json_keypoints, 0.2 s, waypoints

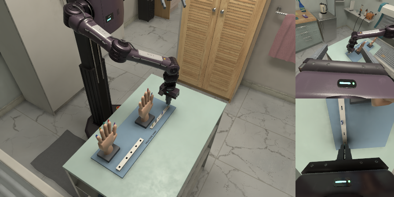R 559 -72 60, 0 0 -100, -100 3 0, 2. L 416 219 518, 64 -65 -41, -69 -72 5, 110. Base. Camera 968 -987 1107, -36 60 -71, 86 52 0
{"right": {"points": [558.7, -71.4, 179.6, 569.8, -72.0, 59.6, 547.9, -71.3, 59.6]}, "left": {"points": [338.9, 296.2, 566.9, 371.4, 171.8, 520.9, 461.2, 265.6, 514.5]}, "base": [0.0, 0.0, 0.000]}

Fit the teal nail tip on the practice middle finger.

{"right": {"points": [559.6, -70.9, 196.7, 569.5, -71.4, 76.7, 549.5, -70.9, 76.7]}, "left": {"points": [338.6, 295.8, 567.1, 371.0, 171.5, 521.0, 460.8, 265.3, 514.8]}, "base": [0.0, 0.1, 0.000]}
